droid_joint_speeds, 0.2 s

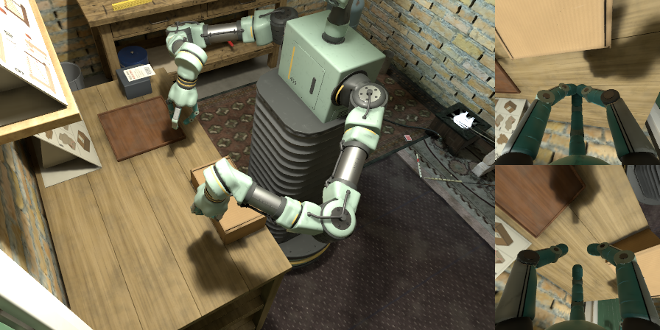R joints 74 34 -63 120 125 -140 21, 490 -147 983, 25 -1 -97, -31 95 -9, 35, tips 0 -25 147, 22 13 147, -22 13 146. L joints 73 42 -61 95 123 -114 16, 554 202 969, 8 -26 -96, -32 91 -28, 0, tips 0 6 146, 6 -5 147, -7 -5 147. Torso joints 360. Base. Camera 756 673 1860, -35 -50 -79, -87 49 7

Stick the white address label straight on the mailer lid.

[-0.06, -0.01, 0.05, -0.08, -0.03, -0.01, -0.09, 0.75, 0.000, 0.000, 0.000, 0.000, 0.000, 0.000, 0.000, 0.000, 0.000, 0.00, -0.06, -0.01, -0.10, -0.01, -0.01, -0.04, 1.00, 0.000, 0.000, 0.000, 0.000, 0.000, 0.000, 0.000, 0.000, 0.000, 0.000, -0.219, 0.027, 0.00]
